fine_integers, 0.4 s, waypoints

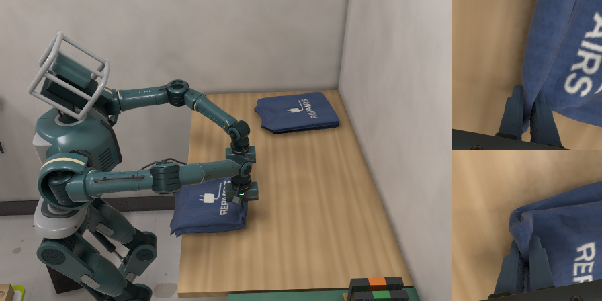R 578 -98 858, 2 0 -100, -100 0 -2, 7. L 584 101 862, 2 1 -100, -100 1 -2, 9. Base. Camera 530 -1367 2079, 0 80 -60, 100 -2 -3
57821,-9792,85849,-22065,22119,-218,747,58418,10149,86235,-21976,22157,-196,926,0,0,0

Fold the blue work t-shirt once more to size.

60420,-9853,83849,-22075,22320,-13,635,61017,10087,84235,-22092,22261,19,854,9,1,-2
